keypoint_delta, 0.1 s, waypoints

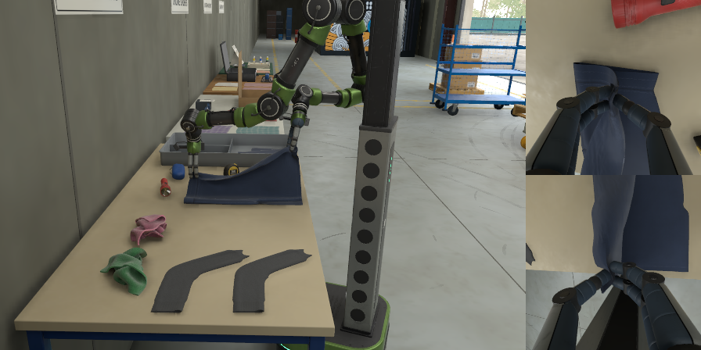R 127 522 1879, -21 94 -26, -4 26 97, 0, tips 0 -11 145, 12 3 146, -12 3 146. L -274 640 1871, 0 98 -18, 1 18 98, 0, tips 0 7 144, 12 -10 147, -12 -10 146. Base. Camera 1556, 1 32 95, 100 -2 0

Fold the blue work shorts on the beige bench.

R501508511499500503499499503t500528483i500478488m500478488 L499502504498499493498497493t500473483i500525487m500522489 B500501500
